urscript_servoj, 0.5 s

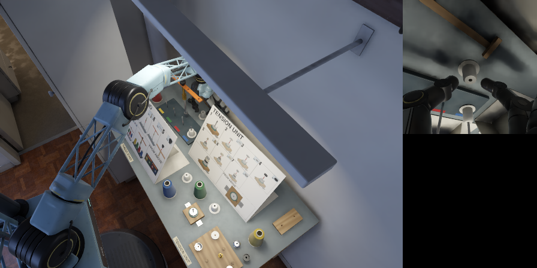R joints -37 66 -11 49 2 78 83, 795 429 873, -11 -22 -97, 62 -78 10, 39, tips 0 -33 176, 30 125 157, 0 30 178, -30 122 160. Torso joints 492. Base. Camera 419 -375 1982, 23 51 -83, 90 -44 -2
servoj([-0.6427, 1.1563, -0.1855, 0.8556, 0.0402, 1.3536, 1.4430])
rq_move(189)
set_thumb([0.000, -0.033, 0.176])
set_index([0.030, 0.125, 0.157])
set_middle([0.000, 0.030, 0.178])
set_ring([-0.030, 0.122, 0.160])
set_torso([0.492])
set_base([0.000, 0.000, 0.0000])

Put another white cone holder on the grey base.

servoj([-0.6458, 1.1901, -0.1888, 0.8313, 0.0297, 1.3570, 1.4359])
rq_move(196)
set_thumb([0.000, -0.031, 0.176])
set_index([0.030, 0.125, 0.156])
set_middle([0.000, 0.028, 0.178])
set_ring([-0.030, 0.125, 0.157])
set_base([0.000, 0.000, -0.0001])
